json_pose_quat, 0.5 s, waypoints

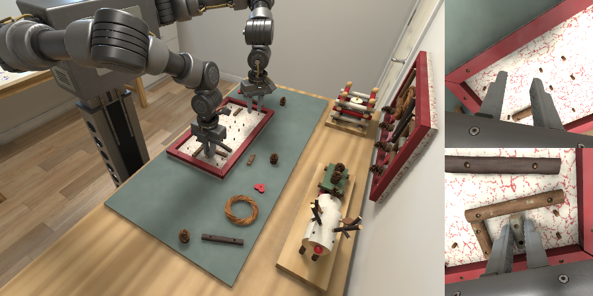R 485 13 47, 0 0 -100, 100 9 0, 15. L 512 266 102, 0 0 -100, -63 -78 0, 29. Base. Camera 886 -456 630, -44 59 -68, 81 59 0
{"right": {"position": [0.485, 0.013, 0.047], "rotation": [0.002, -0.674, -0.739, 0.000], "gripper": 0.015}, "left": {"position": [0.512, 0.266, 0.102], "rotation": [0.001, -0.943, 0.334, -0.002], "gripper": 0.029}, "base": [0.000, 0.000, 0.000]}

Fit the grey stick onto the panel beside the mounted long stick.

{"right": {"position": [0.485, 0.013, 0.038], "rotation": [0.003, -0.674, -0.739, 0.000], "gripper": 0.000}, "left": {"position": [0.512, 0.266, 0.103]}}
